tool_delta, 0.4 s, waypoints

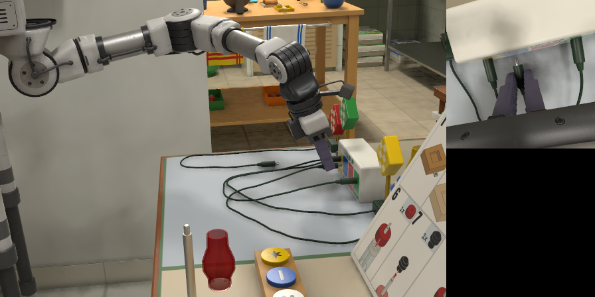R 192 447 1077, 35 94 2, 7 -1 -100, 11. Camera 496, -2 35 94, 100 5 0

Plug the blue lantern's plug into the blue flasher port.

R513501505500500500489
